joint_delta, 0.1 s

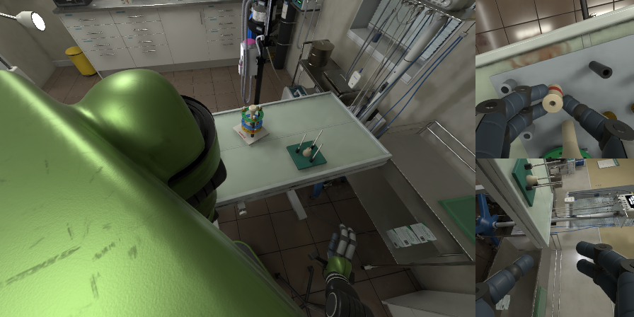R joints -25 -35 144 0 -68 1, 407 -72 198, 90 40 -17, 16 7 99, 49, tips 0 -34 145, 12 33 146, -12 33 146. L joints 99 2 115 30 -91 134, 67 635 84, -2 -2 -100, 70 72 -3, 13, tips 0 15 145, 12 -16 146, -12 -14 147. Torso joints 655. Base. Head 52 57. Camera 74 57 812, 34 43 -83, 79 -62 0

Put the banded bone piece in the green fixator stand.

Rt500500500i500500500m500500500 L487524563506421541487t500494498i500505498m500506498 B500500500
